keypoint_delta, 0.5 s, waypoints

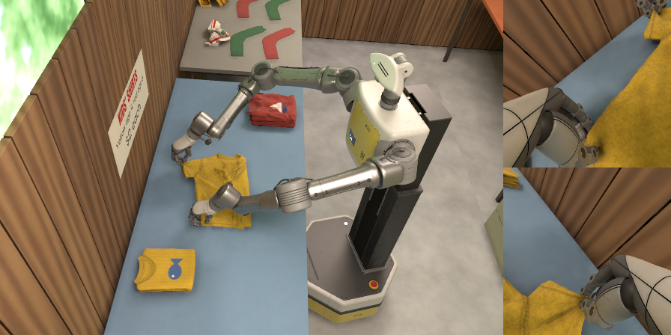R -247 1538 1403, 0 100 0, -93 0 -37, 0, tips 20 56 129, 27 62 136, 4 58 135, -12 53 131. L -139 1574 1110, 0 100 0, 99 0 -11, 17, tips 16 -34 134, 25 -68 135, 7 -68 135, -12 -67 132. Base. Camera 1590, 3 74 67, 100 -4 0

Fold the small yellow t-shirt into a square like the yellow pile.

R500500500500500499500500500t503528481i493471486m501488493r500501500 L507501500487500501513500499t500495501i500509500m500509500r500511500 B500499500
